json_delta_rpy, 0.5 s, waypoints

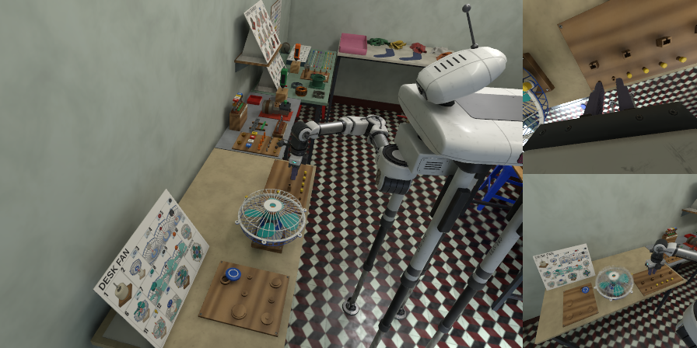R 565 -225 135, 1 0 -100, -30 -96 0, 23. Base. Camera 732 970 1044, -1 -79 -61, -100 -2 5

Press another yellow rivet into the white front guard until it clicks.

{"arm": {"position": {"x": -46.7, "y": -36.5, "z": -72.5}, "rotation": {"roll": -0.1, "pitch": 0.1, "yaw": 5.5}}}
